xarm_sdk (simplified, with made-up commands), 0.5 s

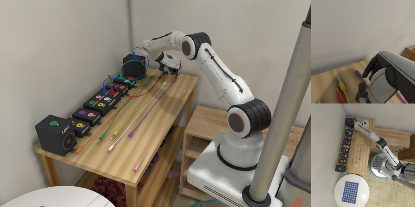R 696 -453 883, 18 -26 -95, -61 -79 10, 7, tips 25 46 155, 25 87 157, 9 62 105, -14 57 94, -30 55 85. Base. Camera -112 773 1620, 50 -67 -55, -80 -60 1
arm.set_servo_cartesian([695.7, -452.6, 883.3, 174.0, -17.2, -36.1])
arm.set_gripper_position(42)
arm.move_thumb(24.5, 46.5, 154.9)
arm.move_index(25.1, 87.2, 156.6)
arm.move_middle(9.0, 61.7, 105.1)
arm.move_ring(-13.9, 56.7, 94.1)
arm.move_little(-30.1, 55.1, 84.5)
base.move(0.0, 0.0, 0.0)

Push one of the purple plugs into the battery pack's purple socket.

arm.set_servo_cartesian([681.6, -486.0, 870.4, 178.3, -24.6, -55.6])
arm.set_gripper_position(41)
arm.move_thumb(24.6, 46.5, 154.9)
arm.move_index(25.0, 86.8, 156.5)
arm.move_middle(8.8, 62.0, 105.4)
arm.move_ring(-13.9, 57.2, 93.7)
arm.move_little(-30.1, 55.6, 84.3)
